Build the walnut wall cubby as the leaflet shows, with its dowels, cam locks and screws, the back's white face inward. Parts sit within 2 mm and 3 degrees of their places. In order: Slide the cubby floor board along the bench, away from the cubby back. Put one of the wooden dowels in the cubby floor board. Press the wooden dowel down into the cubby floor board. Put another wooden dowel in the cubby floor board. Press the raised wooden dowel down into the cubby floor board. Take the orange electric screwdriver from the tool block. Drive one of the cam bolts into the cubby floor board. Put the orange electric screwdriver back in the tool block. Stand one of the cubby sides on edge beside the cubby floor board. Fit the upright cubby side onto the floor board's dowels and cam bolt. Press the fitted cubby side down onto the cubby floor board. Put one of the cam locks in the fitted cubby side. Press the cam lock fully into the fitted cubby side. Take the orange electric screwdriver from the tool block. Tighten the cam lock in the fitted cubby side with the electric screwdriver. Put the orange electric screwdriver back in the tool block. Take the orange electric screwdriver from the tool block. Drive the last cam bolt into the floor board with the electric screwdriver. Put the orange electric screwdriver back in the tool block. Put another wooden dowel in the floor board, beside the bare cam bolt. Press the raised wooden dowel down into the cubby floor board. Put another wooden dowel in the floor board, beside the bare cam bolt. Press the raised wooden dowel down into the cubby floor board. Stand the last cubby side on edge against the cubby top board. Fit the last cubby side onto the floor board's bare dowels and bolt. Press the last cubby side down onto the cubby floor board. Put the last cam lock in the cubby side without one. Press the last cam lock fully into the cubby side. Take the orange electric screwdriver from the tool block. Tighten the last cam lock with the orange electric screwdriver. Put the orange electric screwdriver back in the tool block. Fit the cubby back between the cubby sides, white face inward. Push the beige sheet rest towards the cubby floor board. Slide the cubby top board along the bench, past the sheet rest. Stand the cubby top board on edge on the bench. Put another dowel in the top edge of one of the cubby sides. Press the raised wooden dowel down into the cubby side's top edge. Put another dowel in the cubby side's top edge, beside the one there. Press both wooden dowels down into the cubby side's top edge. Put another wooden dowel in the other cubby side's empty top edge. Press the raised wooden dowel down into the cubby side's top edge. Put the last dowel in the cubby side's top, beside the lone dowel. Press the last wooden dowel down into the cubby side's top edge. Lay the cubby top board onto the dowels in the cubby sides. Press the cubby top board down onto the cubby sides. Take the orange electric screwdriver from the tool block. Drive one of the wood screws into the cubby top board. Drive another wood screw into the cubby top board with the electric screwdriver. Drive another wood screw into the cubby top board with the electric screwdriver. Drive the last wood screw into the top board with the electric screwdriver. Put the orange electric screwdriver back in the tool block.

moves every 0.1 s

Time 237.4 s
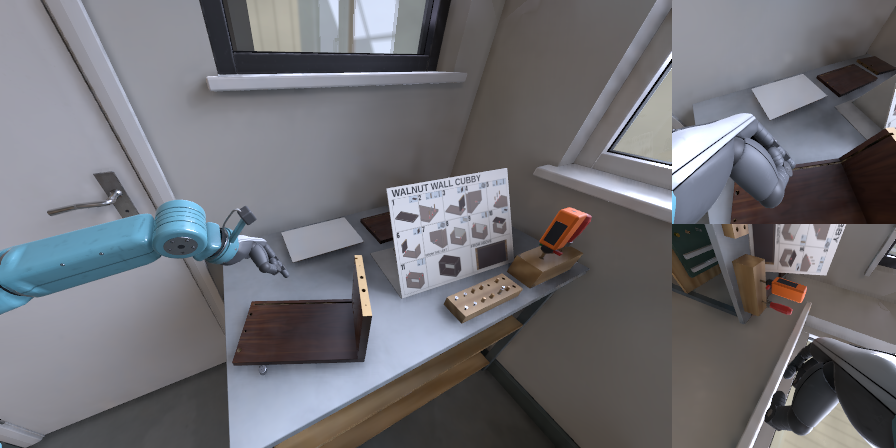C536 R668565300589545503497500600013t518528606i517567608m506543574e631536199 L471595335566574483520462410000t521456580i517452625m506457574e381557288 E519536

B511486572
B511485573
R500500500 B511486570
B510487564
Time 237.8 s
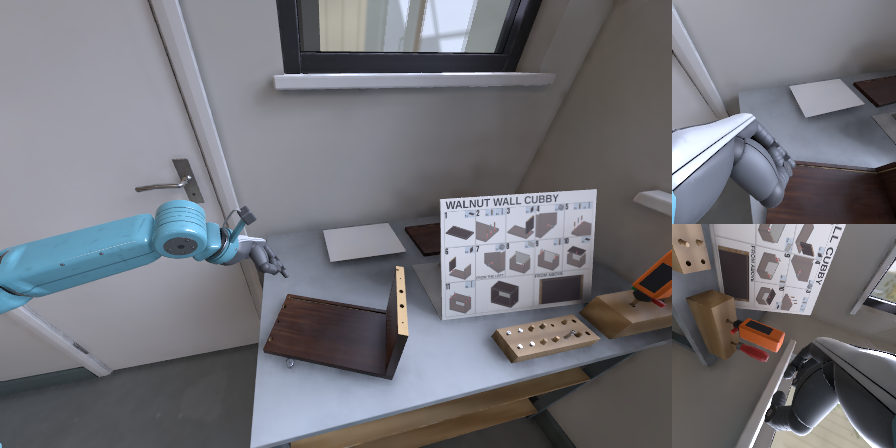C536 R668565300589545503497500600013t518528606i517567608m506543574e631536199 L471595335566574483520462410000t521456580i517452625m506457574e381557288 E519536

B508489555
B506491544
B505493530
B503496515
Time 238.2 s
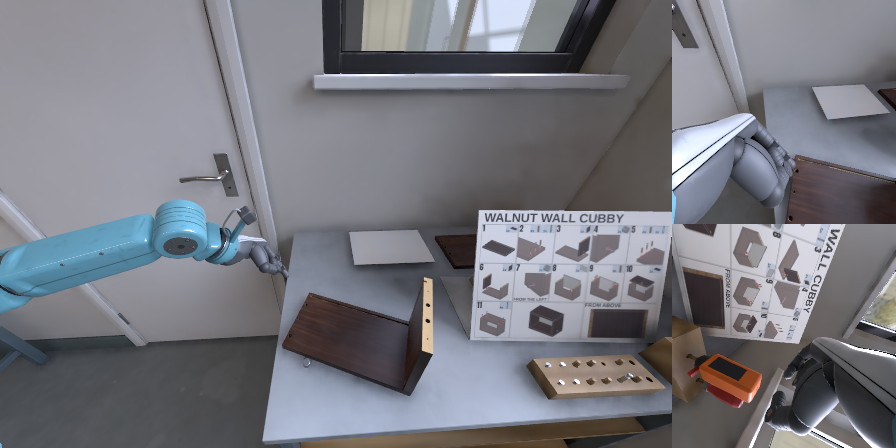C536 R668565300589545503497500600013t518528606i517567608m506543574e632536202 L471595335566573483520462410000t521456580i517452625m506457574e380557286 E519536

hold
hold
hold
hold
hold
